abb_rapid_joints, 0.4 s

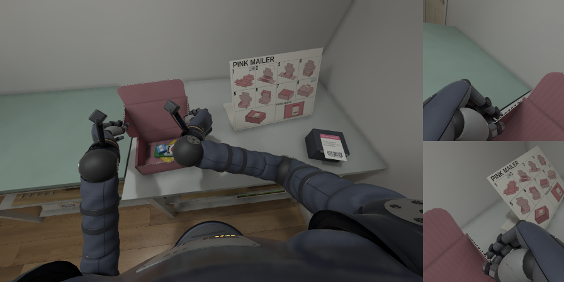R joints 37 10 -67 119 -26 -109 135, 511 1 993, 73 40 -56, 48 -88 1, 1, tips 18 38 124, 21 56 126, 4 52 125, -12 55 121, -28 50 110. L joints -1 9 -9 138 -18 -78 92, 506 223 993, 74 -37 -56, -45 -89 0, 0, tips 17 -37 124, 22 -52 126, 5 -51 124, -12 -63 121, -28 -49 110. Torso joints 712. Base. Head -9 56. Camera 120 -12 1411, 55 -9 -83, -16 -99 0
T_ROB_R: MoveAbsJ [37.0,10.4,-66.6,119.1,-25.9,-109.2,134.7], vmax, fine, tool0;
T_ROB_R: g_MoveTo 1.2;
T_ROB_R: Set_thumb [17.8,37.8,124.3];
T_ROB_R: Set_index [20.9,55.8,125.7];
T_ROB_R: Set_middle [3.9,52.1,125.1];
T_ROB_R: Set_ring [-12.2,55.4,120.9];
T_ROB_R: Set_little [-27.5,49.6,109.6];
T_ROB_L: MoveAbsJ [-1.1,9.3,-9.2,137.9,-18.3,-77.6,92.0], vmax, fine, tool0;
T_ROB_L: g_MoveTo 0.0;
T_ROB_L: Set_thumb [16.6,-37.0,124.4];
T_ROB_L: Set_index [21.9,-52.2,126.2];
T_ROB_L: Set_middle [4.6,-50.6,124.5];
T_ROB_L: Set_ring [-12.4,-62.9,120.7];
T_ROB_L: Set_little [-28.0,-48.7,109.5];
Set_torso [712.4];
Set_base [0.0,0.0,0.0];
Set_head [-9.5,56.4];

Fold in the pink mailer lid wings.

T_ROB_R: MoveAbsJ [37.2,8.7,-67.2,117.5,-26.8,-110.1,135.3], vmax, fine, tool0;
T_ROB_R: g_MoveTo 0.0;
T_ROB_R: Set_thumb [15.8,49.8,120.3];
T_ROB_R: Set_index [20.3,46.1,122.3];
T_ROB_R: Set_middle [4.3,48.9,123.7];
T_ROB_R: Set_little [-27.6,50.3,109.6];
T_ROB_L: MoveAbsJ [-0.7,8.7,-11.0,137.5,-20.4,-78.3,93.0], vmax, fine, tool0;
T_ROB_L: g_MoveTo 0.5;
T_ROB_L: Set_thumb [16.9,-51.4,119.3];
T_ROB_L: Set_index [20.5,-40.7,122.1];
T_ROB_L: Set_middle [4.7,-49.8,124.1];
T_ROB_L: Set_ring [-12.4,-62.8,120.6];
Set_head [-9.3,56.3];
